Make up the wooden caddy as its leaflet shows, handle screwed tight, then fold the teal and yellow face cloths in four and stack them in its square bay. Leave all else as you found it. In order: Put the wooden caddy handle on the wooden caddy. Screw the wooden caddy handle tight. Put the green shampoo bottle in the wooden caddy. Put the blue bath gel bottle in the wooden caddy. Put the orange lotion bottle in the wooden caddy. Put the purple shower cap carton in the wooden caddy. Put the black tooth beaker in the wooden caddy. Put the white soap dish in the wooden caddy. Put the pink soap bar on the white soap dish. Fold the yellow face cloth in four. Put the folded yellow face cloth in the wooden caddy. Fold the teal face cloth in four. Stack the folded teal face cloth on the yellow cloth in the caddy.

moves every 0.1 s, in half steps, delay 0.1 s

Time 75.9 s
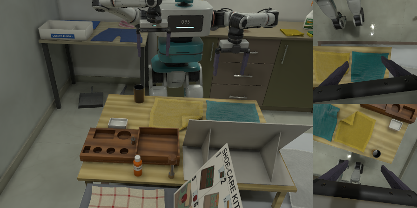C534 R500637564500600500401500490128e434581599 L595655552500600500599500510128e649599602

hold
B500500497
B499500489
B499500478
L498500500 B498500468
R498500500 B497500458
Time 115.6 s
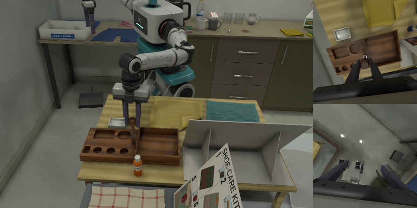C534 R403637656500600500458500591128e414581730 L481665460500600500599500484033e532611514

L500500500500510500500
L500500500500516500500
L500500500500520500500
L500500500500522500500
L500500500500514500500
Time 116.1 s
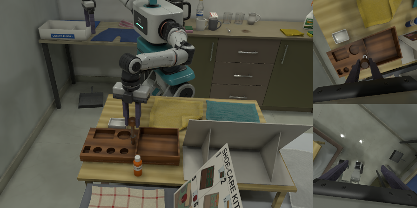C534 R403637656500600500458500591128e414581730 L481665460500600500596500473033e532611514

hold
hold
L500500500500498500510
L500500500500494500500
L500500500500476500500
L500500500500452500500
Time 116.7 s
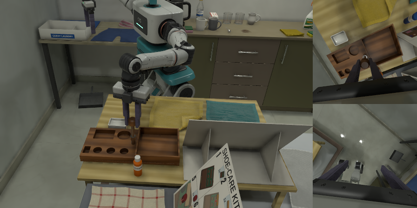C534 R403637656500600500458500591128e414581730 L481665460500600500596500471033e532611514

L500500500500426500500e500494500
L500500500500408500500
L498500500500402500500
L498500500500400500500
L500500500500398502500
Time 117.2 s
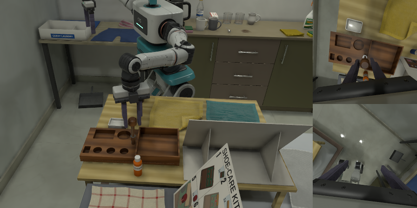C534 R403637656500600500458500591128e414581730 L481665460500600500588500548043e532611514

L502500500500398502500
L502500500502398500500
L500500500502398500500
L498500500500400500500
L500500500500400500500e504494502
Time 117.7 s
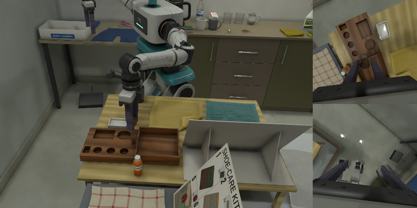C534 R403637656500600500458500591128e414581730 L481665460500600500509500600043e532611514

L500500500500398500500
L500500500500398500500
L500500500500400500500
L500500500500400500500
L500500500500398500500
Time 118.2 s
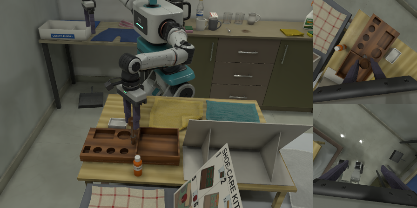C534 R403637656500600500458500591128e414581730 L481665460500600500423500564043e532611514

L500500500500398500500
L500500500500398500500
L502500500500402500500
L500500500500418500500
L500500500500440500487
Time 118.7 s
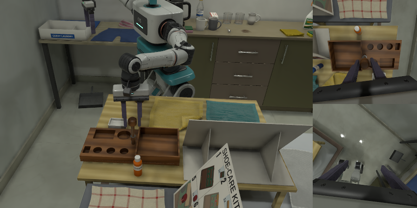C534 R403637656500600500458500591128e414581730 L481665460500600500403500474043e532612514

L500500500500468500500e500492500
L500500500500494500500
L500500500500522500500
L498500500500546500500
L498500500500568500500
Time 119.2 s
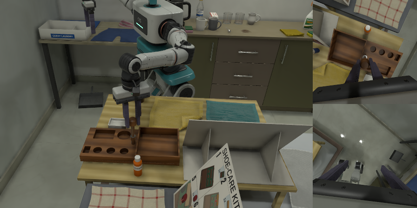C534 R403637656500600500458500591128e414581730 L481665460500600500406500466033e532611514

L500500500500586500500
L500500500500594500500
L500500500500594500500
L500500500500594500500
L500500500500596500500
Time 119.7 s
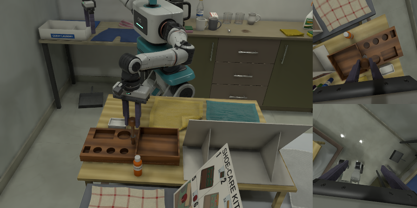C534 R403637656500600500458500591128e414581730 L481665460500600500412500547033e532611514

L500500500500596500500
L500500500500594500500
L500500500500594500500
L500500500500594500500
L500500500500594500500e502494502
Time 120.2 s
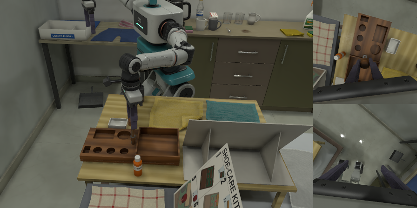C534 R403637656500600500458500591128e414581730 L481665460500600500483500599033e532611514

L500500500500592500500
L500500500500578500500
L500500500500558500500
L500500500500532500500
hold
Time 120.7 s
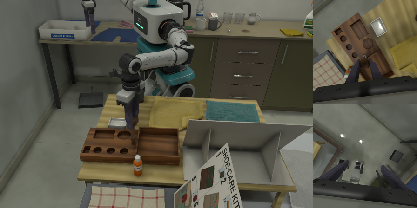C534 R403637656500600500458500591128e414581730 L481665460500600500551500586033e532611514

hold
L500500500500502500492
L500500500500504500500
L500500500500512500500
L500500500500520500500
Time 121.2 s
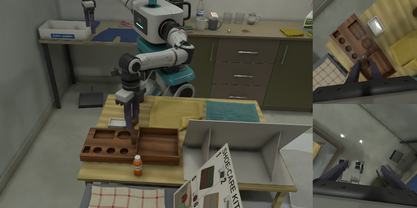C534 R403637656500600500458500591128e414581730 L481665460500600500554500584033e532611514

L500500500500522500500
L500500500500522500500
L500500500500514500500
hold
hold
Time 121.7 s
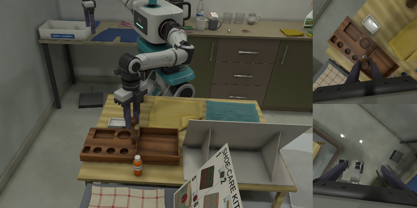C534 R403637656500600500458500591128e414581730 L481665460500600500566500575033e532611514

L500500500500524500507
L500500500500546500500
L500500500500568500500
L500500500500584500500
L500500500500588500500
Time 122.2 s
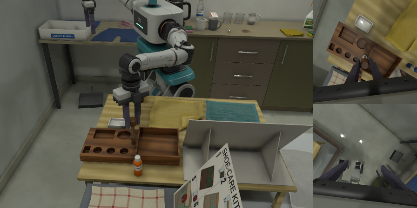C534 R403637656500600500458500591128e414581730 L481665460500600500586500551034e532611514

L500500500500588500500
L500500500498588502500
L498500500498586502500e506494500
L498500500500572500500
L498500500500554500500
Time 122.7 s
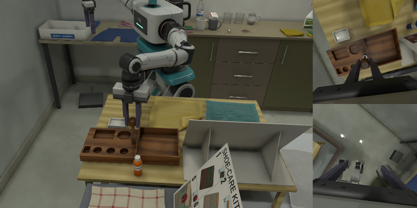C534 R403637656500600500458500591128e414581730 L481665460500600500594500466034e532610514

L498500500500530502500
L500500500500512502500
hold
hold
L498500500500500500510
L498500500500496500500
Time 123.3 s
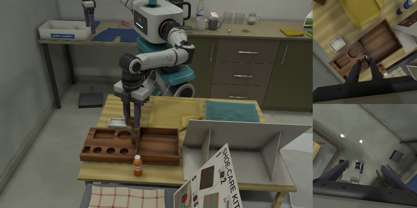C534 R403637656500600500458500591128e414581730 L481665460500600500586500449033e532611514

L500500500500476500500
L500500500500452500500
L500500500500428500500
L500500500500410500500
L500500500500404500500
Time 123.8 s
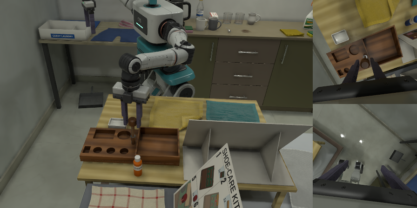C534 R403637656500600500458500591128e414581730 L481665460500600500599500490043e532611514

L500500500502402500500
L500500500502402500500
L500502500500402500500
L502500500500402500500
L502500500500402500500e502494500
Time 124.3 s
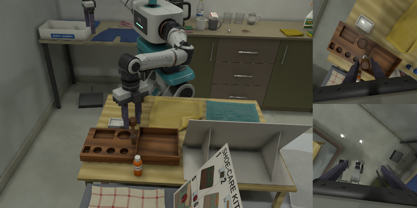C534 R403637656500600500458500591128e414581730 L481665460500600500567500574043e531611514

L500500500500400500500
L500500500500400502500
L500500500500402500500
L500500500500402500500
L498500500500402500500
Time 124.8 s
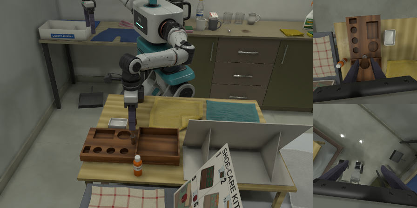C534 R403637656500600500458500591128e414581730 L481665460500600500478500598043e532611514

L500500500500402500500
L500500500500402500500
L500500500500404500500
L500500500500420500500
L500500500500442500486
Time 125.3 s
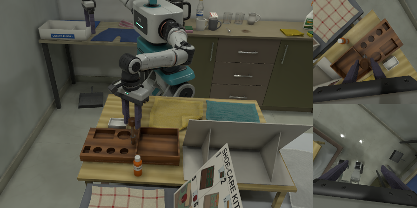C534 R403637656500600500458500591128e414581730 L481665460500600500412500548043e532611514

L500500500500468500500
L500500500500496500500e500492500
L500500500500524500500
L500500500500548500500
L500500500500574500500
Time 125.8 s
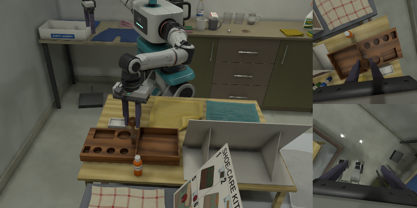C534 R403637656500600500458500591128e414581730 L481665460500600500406500535034e532611514

L500500500500594500500
L498500500500602502500
L500500500500600500500
L500500500500584500500
L500500500500562500500
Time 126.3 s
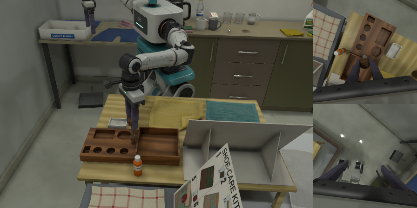C534 R403637656500600500458500591128e414581730 L481665460500600500458500591034e532611514

L500500500500536500500
hold
hold
L500500500500502500492
L500500500500506500500
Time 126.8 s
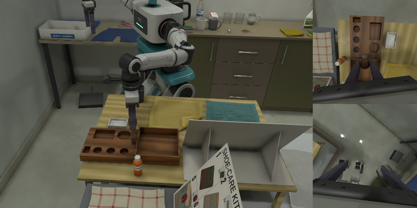C534 R403637656500600500458500591128e414581730 L481665460500600500486500599033e532611514

L500500500500512500500
L500500500500520500500
L500500500500524500500
L500500500500524500500
L500500500500516500500
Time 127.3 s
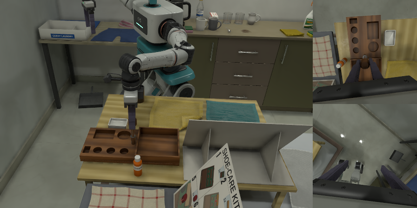C534 R403637656500600500458500591128e414581730 L481665460500600500498500600033e532611514

hold
hold
L500500500500502500510
hold
hold
hold
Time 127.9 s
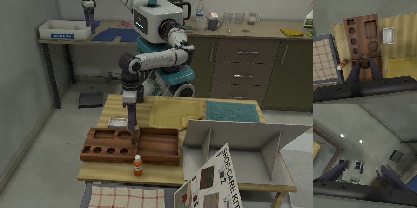C534 R403637656500600500458500591128e414581730 L481665460500600500504500600033e532611514

hold
hold
L500488500
L500466500
L510446500500500500505
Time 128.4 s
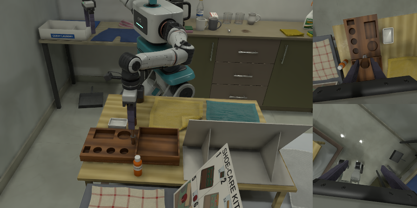C534 R403637656500600500458500591128e414581730 L481662460500600500505500600043e531610514

L526434498500500502500
L552450496500498502500
L582488494500496504500
L600514492500496504500
L606520490500496504500
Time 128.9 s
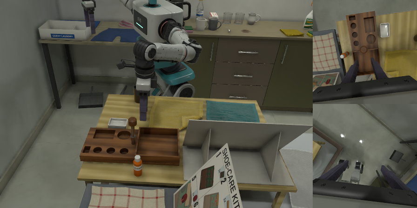C534 R403637656500600500458500591128e414581730 L495653459497600500503500600048e539609515

L604520492500496506500
L604520496500496506500
L604520502500496504500
L604522510500494504500e562534530
L604522516502494504500e558538532
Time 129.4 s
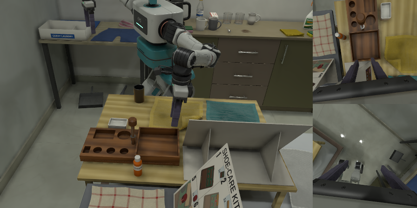C534 R403637656500600500458500591128e414581730 L524658459492600499499501600048e560617521

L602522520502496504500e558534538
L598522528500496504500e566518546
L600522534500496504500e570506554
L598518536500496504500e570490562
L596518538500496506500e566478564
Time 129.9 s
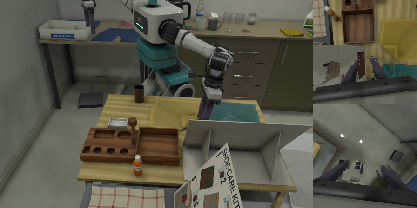C534 R403637656500600500458500591128e414581730 L555665468487599499494501600048e582623537

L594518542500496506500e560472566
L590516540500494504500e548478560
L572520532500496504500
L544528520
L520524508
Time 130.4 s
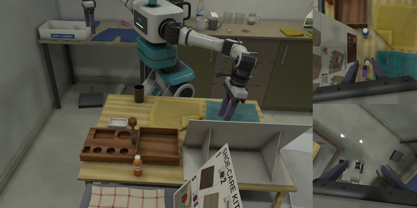C534 R403637656500600500458500591128e414581730 L576670477482598498490501600048e593619551

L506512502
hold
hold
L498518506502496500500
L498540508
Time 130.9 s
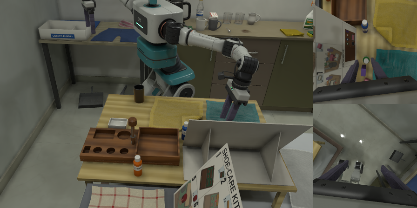C534 R403637656500600500458500591128e414581730 L577674478482598498489500599048e594621553

L498554506
L500558502
L500552500
L500540500e500516504
L500522500e500512502
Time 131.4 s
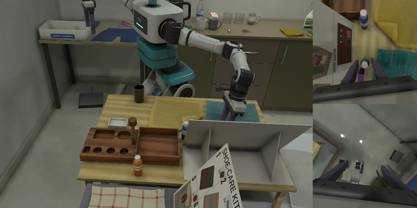C534 R403637656500600500458500591128e414581730 L577688479482598498489500599048e595625555

Le500506502
hold
L500498500500498500480
hold
hold
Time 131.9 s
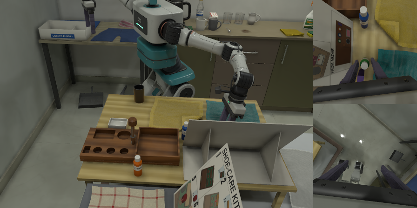C534 R403637656500600500458500591128e414581730 L577689479482598498488500599044e595626555

hold
L500496500
L500478500
L500456500
L500430500500498498500
